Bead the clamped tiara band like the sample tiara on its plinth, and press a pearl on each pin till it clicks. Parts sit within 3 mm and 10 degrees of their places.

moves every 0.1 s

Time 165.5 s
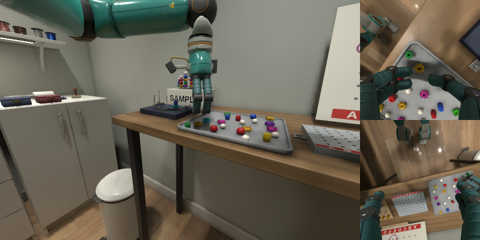C516 R542472286500600500429500571126t500425646i512574647m488574647e595429235 L512525339500600494498506600024t500521629i512480631m488480631e437467349

L500516499
L500517499
L500514500
L500511500
L500507500
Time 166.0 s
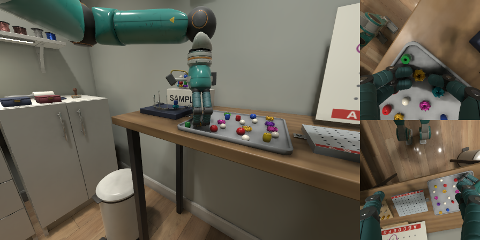C516 R542472286500600500429500571126t500425646i512574647m488574647e595429235 L512532338500600494498506600024t500521629i512480631m488480631e437470349

L500503500
hold
Lt500495501i500504500m500504500
Lt500494501i500505500m500505500
Li500505500m500505500
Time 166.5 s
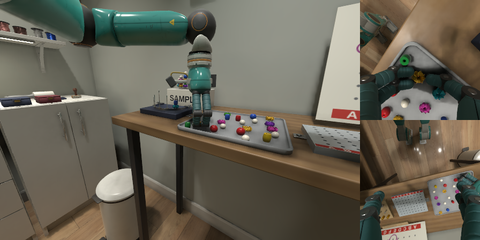C516 R542472286500600500429500571126t500425646i512574647m488574647e595429235 L512533338501600494498506600017t500517630i512483631m488483631e437471349

Lt500497500i500505500m500505500
L500501500t500501499i500501499m500501499
hold
Lt500500499
Lt500498500i500501500m500502500
Lt500498500
hold
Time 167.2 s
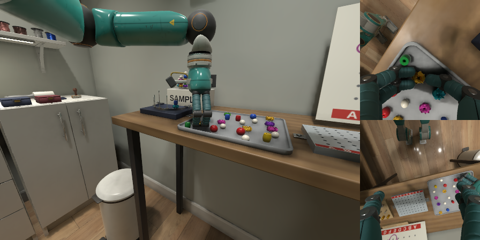C516 R542472286500600500429500571126t500425646i512574647m488574647e595429235 L512534339500600494498506600016t500517629i512485630m488484631e437471349

hold
L500493500
L499484502
L494474508500501500500i500502499m500502499
L488468515500503500500
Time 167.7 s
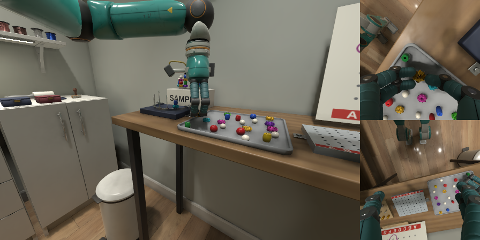C516 R542472286500600500429500571126t500425646i512574647m488574647e595429235 L510525341500600494499506600014t500517629i512485630m488486631e436468349

L481466524500504500500t500498499
L476468531500505500500
L474472535500506500500i500501500
L472476537500506501500
L472481536500505501500
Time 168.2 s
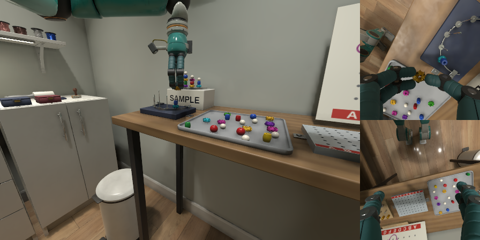C516 R542472286500600500429500571126t500425646i512574647m488574647e595429235 L498511357500600494508506599013t500516629i512486630m488486630e425458344

L474486534501505500500
L480495527501504500500
L486502519501503500500
L493503510500502500500
L498501503500501501500
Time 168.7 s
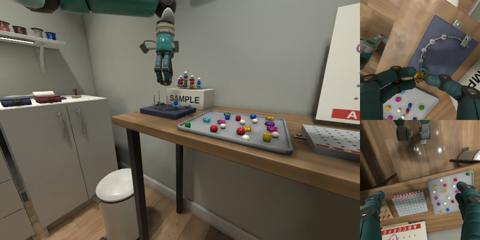C516 R542472286500600500429500571126t500425646i512574647m488574647e595429235 L489508370500600494515506599013t500516629i512486630m488486630e421455341

hold
L500500500501500500500
L500500500
hold
L500502500501500499500
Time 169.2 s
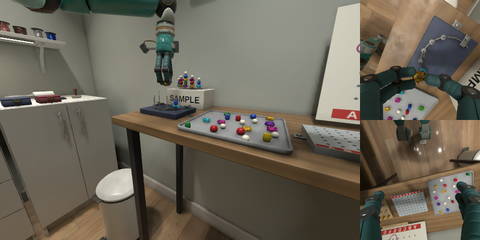C516 R542472286500600500429500571126t500425646i512574647m488574647e595429235 L489508370500600495515505599013t500516629i512486630m488486630e421455341

L500509499510500495500
L500515498517500491500
L500515497512500493500
L500514499504500497500
L501512501
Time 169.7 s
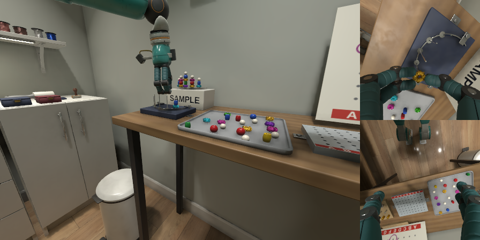C516 R542472286500600500429500571126t500425646i512574647m488574647e595429235 L489516370509599512515487598013t500516629i512486630m488486630e415448335

L500511500
L500513500
L500516500
L500518500
L500517501
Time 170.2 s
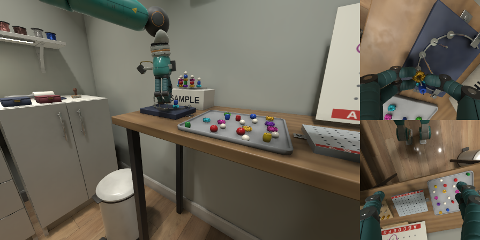C516 R542472286500600500429500571126t500425646i512574647m488574647e595429235 L489524369509599511515488598013t500516629i512486630m488486630e415450336

L500513501
L500508500m500501500
L500504500t500499500
Lt500501500i500499500m500499500
Lt500503500i500498500m500498500
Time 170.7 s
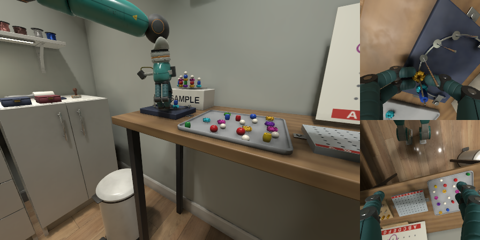C516 R542472286500600500429500571126t500425646i512574647m488574647e595429235 L489527370509599511515487598014t500516629i512485630m488485631e415451336

L500500500t500504500i500496500m500496500
Lt500504500i500496500m500496500
Lm500496500
Li500498500
hold
hold
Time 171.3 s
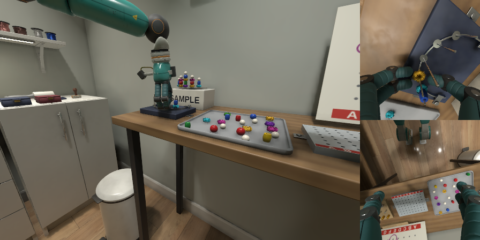C516 R542472286500600500429500571126t500425646i512574647m488574647e595429235 L489527370509599511515487598024t500521629i512480631m488480631e415451336

hold
hold
L501487500500501500500
L503475497500504500500t500499500
L515474484499517501500t500497499i500502499m500502499
L529479470498530502500t500499500i500501500m500501500
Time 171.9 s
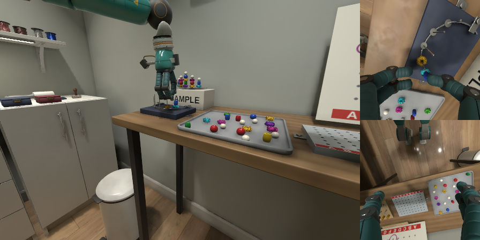C516 R542472286500600500429500571126t500425646i512574647m488574647e595429235 L494518365510599509532489594021t500519629i512481630m488481630e416450336

L538488462498537503500t500497499i500502499m500502499e523518519
L541497459499540504500t500495499i500504499m500504499
L541502459499541504500t500494498i500505498m500505498
L541506458499540504500t500502502i500499501m500500501
L541508458500540504500t500504502
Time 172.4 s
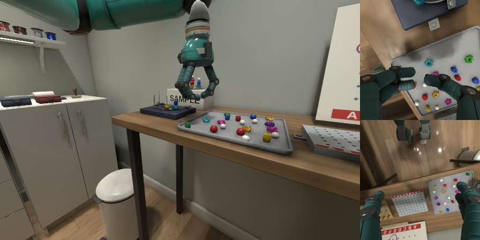C516 R542473286500600500429500571126t500425646i512574647m488574647e595429235 L513517344507600501585494552013t500515628i512485629m488485629e435464348

L541510459500540504500e555524514
L539512461500538503500e556520508
L535514464501535503500m500499500e553518503
L526515473501530502500
L517514483501523501500
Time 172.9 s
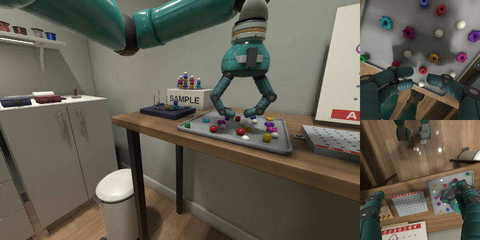C516 R542473286500600500429500571126t500425646i512574647m488574647e595429235 L533524325500600499599500485020t500519630i512482631m488482631e463475352

L508509491501512500500
L502502497500503500500
L500500500
hold
hold
hold
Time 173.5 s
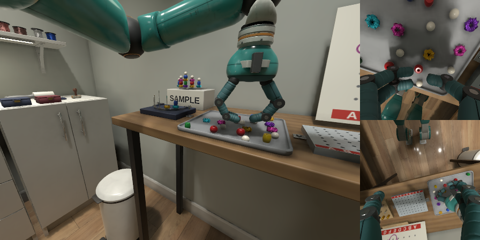C516 R542473286500600500429500571126t500425646i512574647m488574647e595429235 L535526322500600500597500475020t500519630i512482631m488482631e466477352

L500508500
L499516500
L499517500
L500514501
L500511500
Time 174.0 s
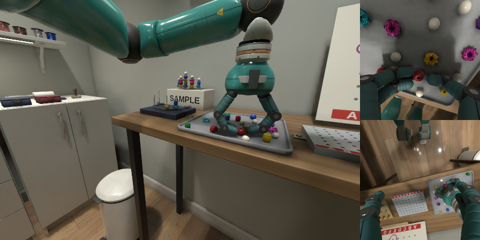C516 R542473286500600500429500571126t500425646i512574647m488574647e595429235 L535533322500600499597500475020t500519630i512482631m488482631e466480352

L500508500
hold
L500502500
Lt500496500i500504500m500504500
Lt500495500i500505500m500505500
hold
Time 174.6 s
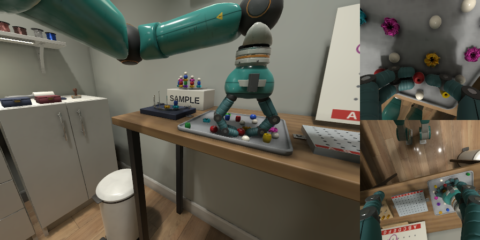C516 R542473286500600500429500571126t500425646i512574647m488574647e595429235 L535534322500600500597500475014t500516629i512485630m488485630e466481352

Lt500497500i500504500m500504500
Lt500497501i500504501m500504501
Lt500502500i500500501m500499500
Lt500500499i500500499m500500499
Li500500499m500500499
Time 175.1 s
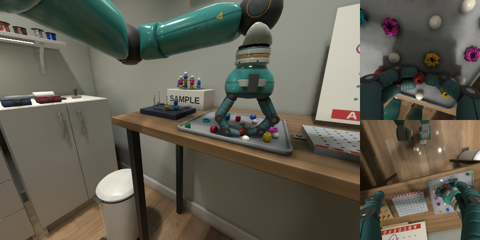C516 R542473286500600500429500571126t500425646i512574647m488574647e595429235 L535534322500600500597500475011t500515629i512487630m488487630e466481352

Lt500498499i500501500m500502500
hold
hold
L498493502500497500500
L495484505500493500500
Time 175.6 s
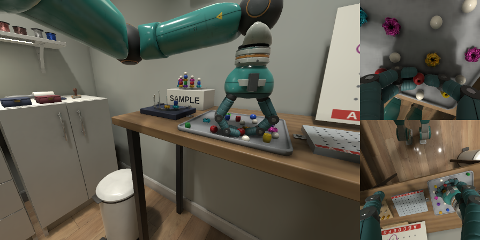C516 R542473286500600500429500571126t500425646i512574647m488574647e595429235 L534533323500600499597500476010t500514629i512487630m488488630e465481352

L486477515500482500500
L475475525500472500500
L467474534500466500500
L462475539500463500500
L460477541500461500500
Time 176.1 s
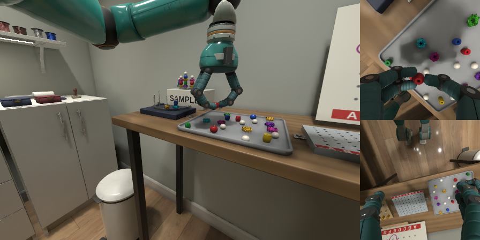C516 R542473286500600500429500571126t500425646i512574647m488574647e595429235 L520520337500600500596500529010t500514629i512487630m488488630e447470351

L460479541500461500500
L460480541500461500500
L460482542500461500500
L462485540500462500500
L465489537500464500500
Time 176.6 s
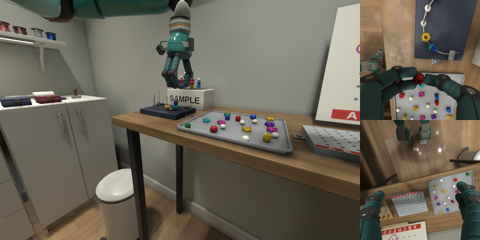C516 R542473286500600500429500571126t500425646i512574647m488574647e595429235 L500510358500600500556500583010t500514629i512487630m488488630e425457344

L471495529500469500500
L480501520500475500500
L490502511500486500500
hold
L500501500
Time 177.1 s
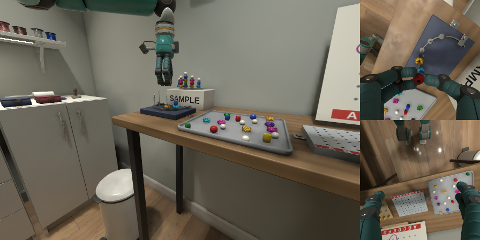C516 R542473286500600500429500571126t500425646i512574647m488574647e595429235 L489509370500600500515500599010t500514629i512487630m488488630e420453340

hold
hold
Lt500499501i500502499
L500505500
L499513500
L499518500
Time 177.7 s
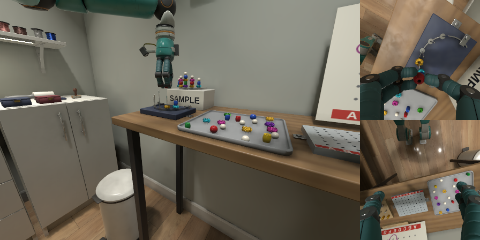C516 R542473286500600500429500571126t500425646i512574647m488574647e595429235 L489511370500600500515500599010t500515630i512488630m488488630e420454340

L500516500
L500514500
L500512500
L500513500
L500516500
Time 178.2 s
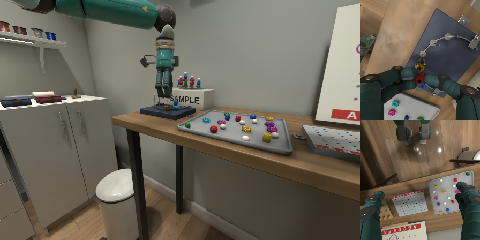C516 R542473286500600500429500571126t500425646i512574647m488574647e595429235 L489520370500600500515500599010t500515630i512488630m488488630e420455340

L500515500
L500512500
L500507500i500501500
Lt500501500i500501500m500501500
Lt500502500i500498500m500498500
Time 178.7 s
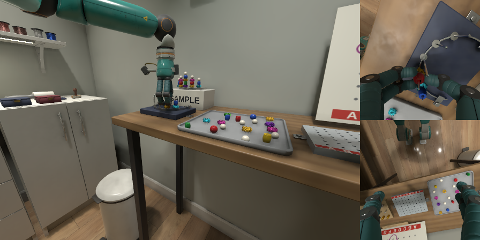C516 R542473286500600500429500571126t500425646i512574647m488574647e595429235 L489525370500600500516500599010t500515630i512488630m488488630e420457341

Lt500503500i500497500m500497500
Lt500504500i500495500m500495500
hold
Li500497500m500497500
Lt500500499
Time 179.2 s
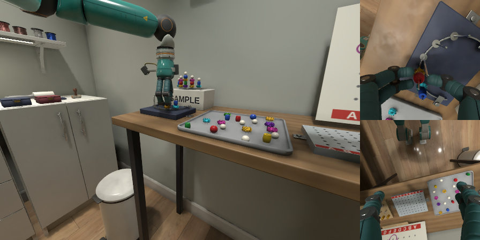C516 R542473286500600500429500571126t500425646i512574647m488574647e595429235 L489525370500600500515500599020t500519629i512482630m488482630e420457341

hold
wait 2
L500488500
L503477498500502500500t500502500i500498500m500498500
L517474489500511500500e510499505
L532480478500520501500
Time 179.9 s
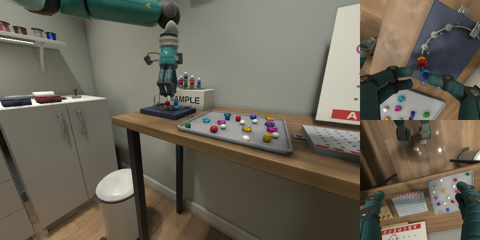C516 R542473286500600500429500571126t500425646i512574647m488574647e595429235 L494516366500600500527500596023t500521629i512481631m488481631e421456341

L542490472500525501500
L546501470500527500500
L546508470500527500500
L545512469500527500500
L543516471500526500500
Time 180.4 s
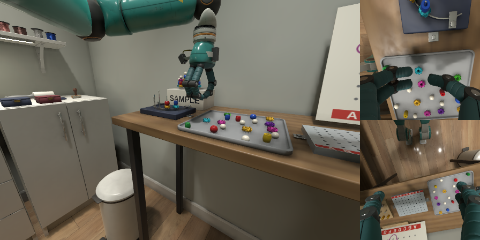C516 R542473286500600500429500571126t500425646i512574647m488574647e595429235 L518518350500600500571500571024t500521629i512480631m488480631e441467350

L538518475500524500500
L528518482500519500500
L518515488500514499500
L509509494500508499500
hold
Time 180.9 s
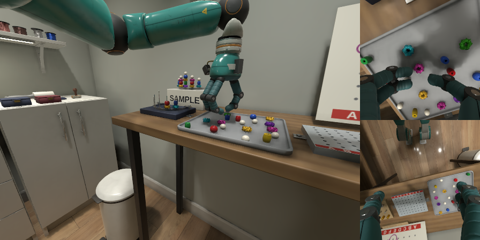C516 R542473286500600500429500571126t500425646i512574647m488574647e595429235 L529525342500600500587500549024t500521629i512480631m488480631e455475352

hold
L500500500500500500500
L500502500
L500508500
L499515500e498502500
L499517500
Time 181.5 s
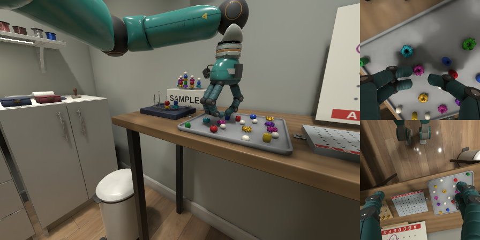C516 R542473286500600500429500571126t500425646i512574647m488574647e595429235 L530528342500600500587500549024t500521629i512480631m488480631e455476352

L500514501
L500511500
L500508500t500495500i500504500m500504500
Lt500494500i500505500m500505500
Li500505500m500505500
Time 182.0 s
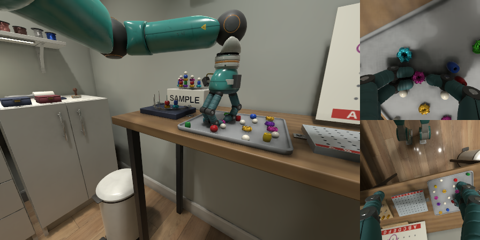C516 R542472286500600500429500571126t500425646i512574647m488574647e595429235 L529534343500600500587500549017t500518629i512483630m488483630e455477352

Lt500499500i500505500m500505500
Lt500501500i500501500m500501500
Lt500500499
L500500500
L500492501500499500500t500497499i500501500m500501500
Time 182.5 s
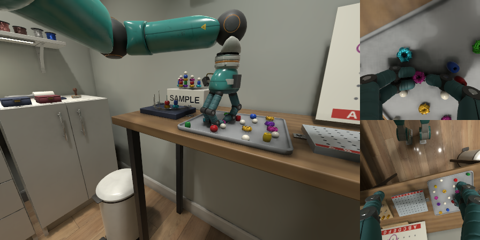C516 R542472286500600500429500571126t500425646i512574647m488574647e595429235 L529533342500600500587500549016t500518629i512484631m488485630e455477352

L497482502500497500500
L488472508500490500500i500502499
L476467515500483500500
L466467523500478500500m500502499
L458470528500475500500
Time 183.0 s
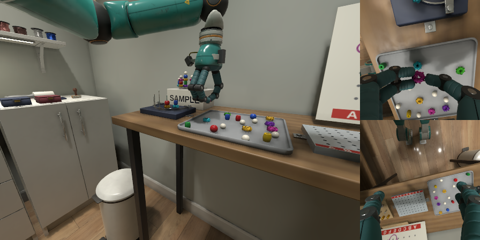C516 R542472286500600500429500571126t500425646i512574647m488574647e595429235 L517518351500600500570500572015t500517629i512484631m488485631e445468351

L454474530499474500500
L453477531499473500500
L455482530500473500500
L458488528500475500500
L466495523500479500500
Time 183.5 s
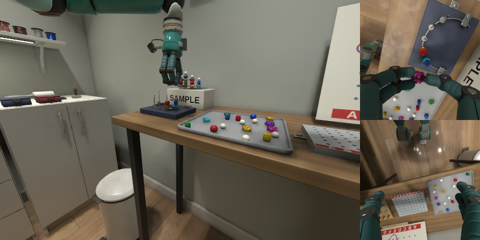C516 R542472286500600500429500571126t500425646i512574647m488574647e595429235 L495508366501600500531500595015t500517629i512484631m488485631e424456342

L476502516500483501500
L488503508500490501500
hold
hold
hold
hold
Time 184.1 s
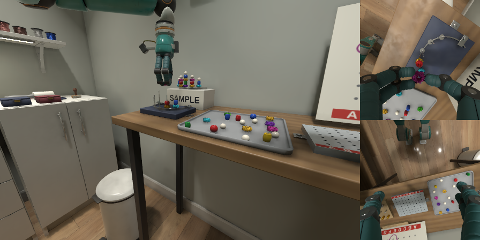C516 R542472286500600500429500571126t500425646i512574647m488574647e595429235 L489508370500600500515500599015t500517629i512484631m488485631e420453340

L501508500
L501515500
L501517500500500499500
L500514500
L499511501
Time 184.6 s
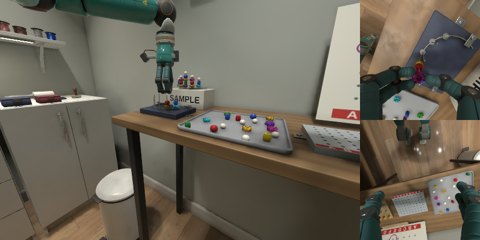C516 R542472286500600500429500571126t500425646i512574647m488574647e595429235 L489515370500600500515500599015t500517629i512484631m488485631e420454340

L500509501
L500510500
L500510500
L500509500
L500507500
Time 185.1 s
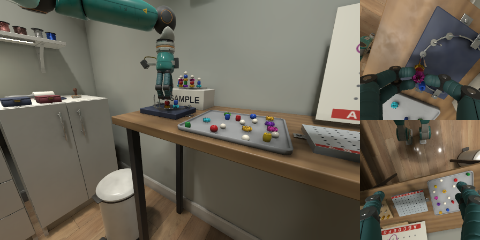C516 R542472286500600500429500571126t500425646i512574647m488574647e595429235 L489520370501600500515500599013t500516629i512485630m488485630e420455340

L500504500i500501500m500501500
Lt500501500i500499500m500499500
Lt500502500i500498500m500498500
Lt500504500i500496500m500496500
hold
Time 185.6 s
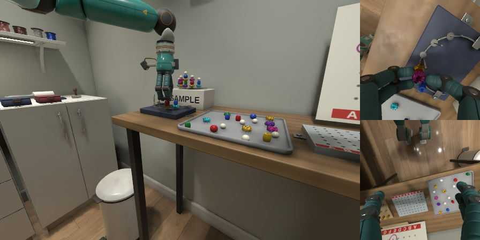C516 R542472286500600500429500571126t500425646i512574647m488574647e595429235 L489521370501600500515500599019t500518629i512482630m488483631e420455340

Lm500497500
Lt500502501
Li500499500
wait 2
L502489500
L506478498
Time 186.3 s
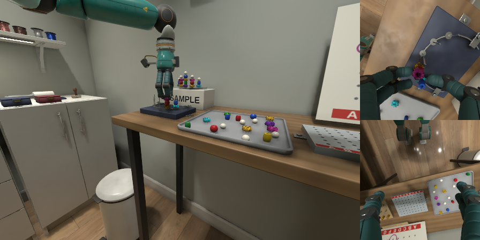C516 R542472286500600500429500571126t500425646i512574647m488574647e595429235 L489519370501600500515500599023t500521630i512480631m488480631e420455340

L523481490498501501500e516506510
L541490482497502501500e531518519
L551497479497503501500e541522521
L552501478496503501500
L552503477496503501500
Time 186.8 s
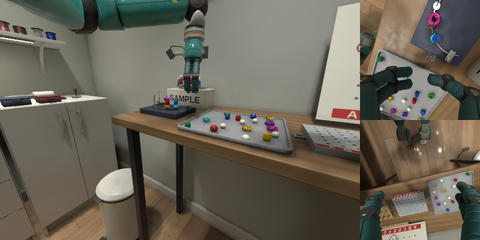C516 R542472286500600500429500571126t500425646i512574647m488574647e595429235 L513514359499600494520506598023t500521630i512480631m488480631e437463349

L552505477497503500500
L552507477497503500500
L552508478496502501500
L552509478496502501500
L551510478497503500500
